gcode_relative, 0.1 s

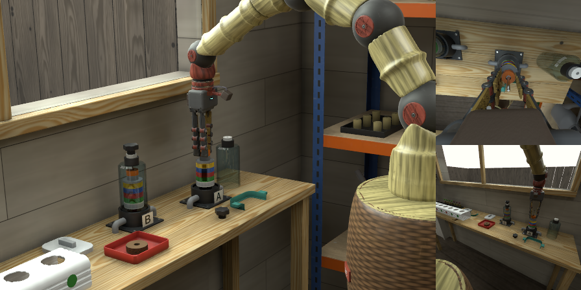R 543 -516 165, 0 0 -100, -46 -89 0, 32. Base. Camera 465 1496 695, 2 -97 -25, -100 -1 -2

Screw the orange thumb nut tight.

G91 G1 X0.0 Y0.0 Z0.0 A0.0 B-0.1 C-12.5 S19.8
